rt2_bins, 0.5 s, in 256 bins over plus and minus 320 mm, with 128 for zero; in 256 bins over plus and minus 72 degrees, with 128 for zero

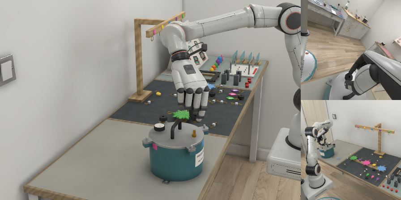R 410 362 211, 1 0 -100, -74 67 -1, 13, tips 22 43 176, 22 91 177, 9 64 89, -14 60 79, -31 59 72. Base. Camera -49 1576 790, 43 -82 -37, -89 -45 -3

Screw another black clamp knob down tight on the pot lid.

0 117 165 127 128 128 162 255 128 128 128 128 128 128 128 128 128 128 128 128 128 128 128 128 128 128
